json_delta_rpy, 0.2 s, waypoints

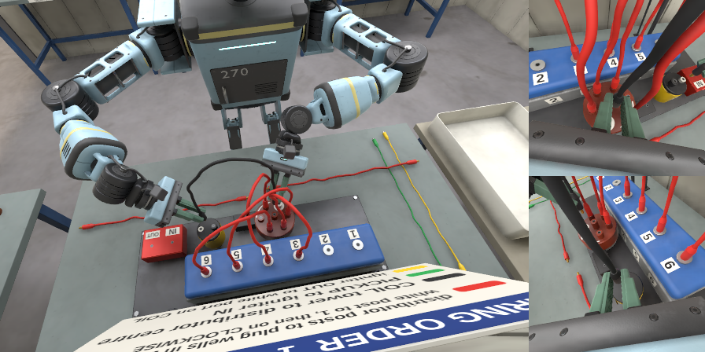R 584 -203 167, 20 71 -68, 96 -27 0, 14. L 571 5 174, 64 -37 -67, -51 -86 -1, 14. Base. Camera 876 -50 765, -54 5 -84, 16 99 -4

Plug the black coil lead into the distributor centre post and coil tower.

{"right": {"position": {"x": 6.0, "y": 12.8, "z": -12.0}, "rotation": {"roll": 0.3, "pitch": -0.2, "yaw": -0.1}, "grip": 0.00}, "left": {"position": {"x": 13.0, "y": -3.8, "z": -13.1}, "rotation": {"roll": -0.3, "pitch": -0.4, "yaw": 0.0}, "grip": 0.00}}
